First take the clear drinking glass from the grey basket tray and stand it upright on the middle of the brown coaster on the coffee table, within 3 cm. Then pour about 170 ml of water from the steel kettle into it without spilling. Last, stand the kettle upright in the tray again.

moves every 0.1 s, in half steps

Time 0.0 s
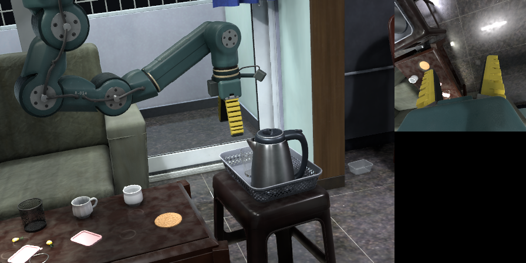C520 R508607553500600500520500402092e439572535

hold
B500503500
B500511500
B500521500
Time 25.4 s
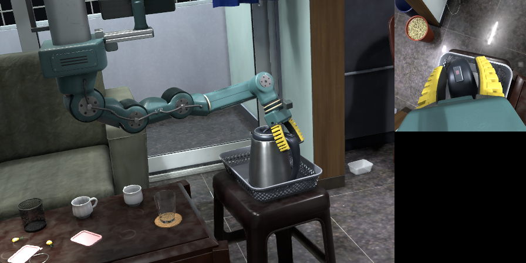C520 R562663644536586465430500429066e469616645

hold
hold
hold
hold
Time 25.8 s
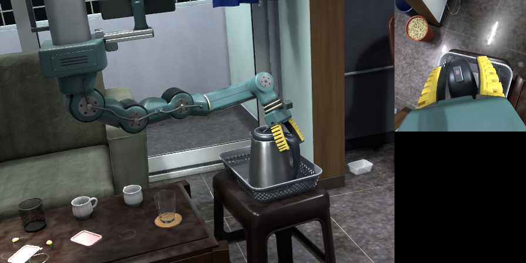C520 R562663644536586465430500428067e469616644

R497484504504502501500
R493466507508504501500
R488446511514506502500
R485440510522510501497
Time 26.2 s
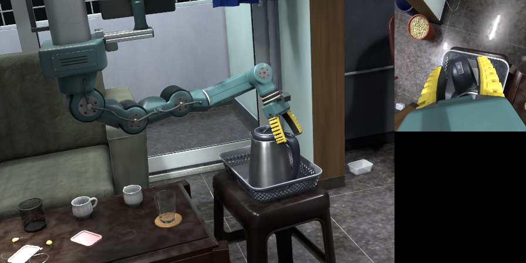C520 R560654646535589471427506431067e469614644

R486454500528512500500
R489478490532512502497
R490494485534514503500
R492496485534514501497
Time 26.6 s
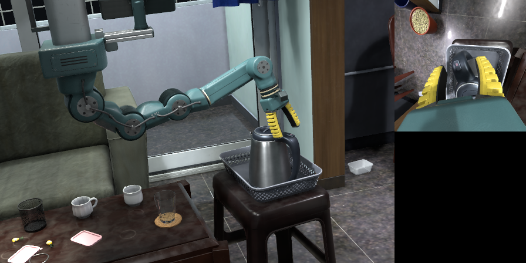C520 R557649644532594491421521443062e468615639

R492500485534514501500
R492498485534514501500
R492498483534514501500
R492498485532514502496
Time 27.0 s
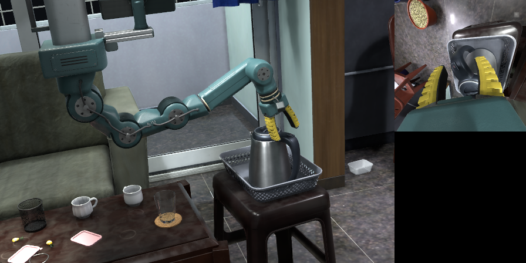C520 R555649640532594512416534459059e466619631

R492500485532514502500
R494500485534514501497
R494504485534512501500
R494506485534512501497
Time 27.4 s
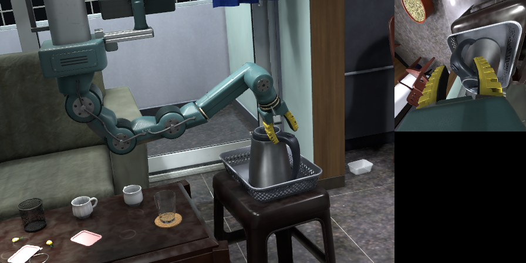C520 R554649637534588532412542478055e464624623

R494508487534514501500
R493512489532514500497
R495516489532514500500
R497518490534514501497
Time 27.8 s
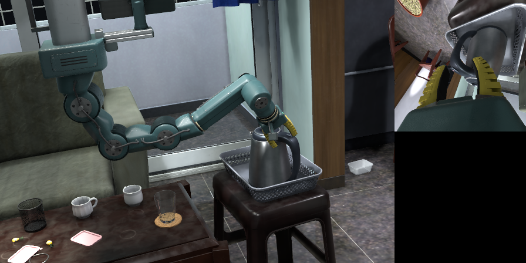C520 R553652634538578549411545499051e460630616

R497520492534512501500
R497522492534512499497
R497522492534514499500
R497524492534514501497
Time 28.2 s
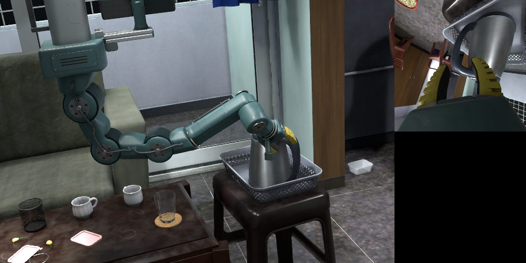C520 R552657633544563564412543520048e455637611

R497524492532514500500
R499524490532514500497
R499524492534514501500
R499522492534514501497
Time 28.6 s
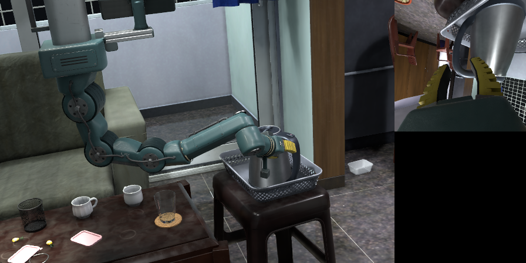C520 R552662631551546572415534539044e449644607

R501522494534514499500
R502524498533512498500
R502526500532512500500
R504522501534514501497
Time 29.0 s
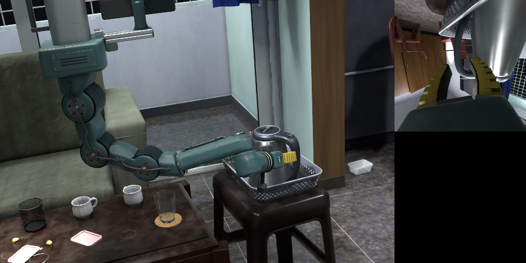C520 R553667630559527576419522555042e445649606

R506526503534514501500
R507524505533514498500
R507522505532514500500
R507522505530512500500
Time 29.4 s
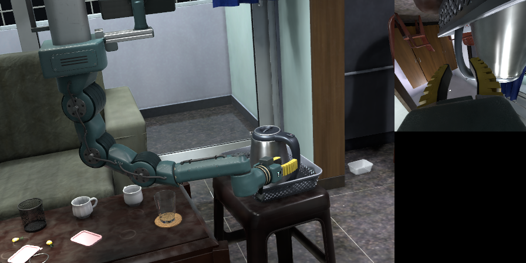C520 R554673631567508574426506567042e442654605

R506518503522510499500
R504510501514508500500
R502504500508504501500
hold
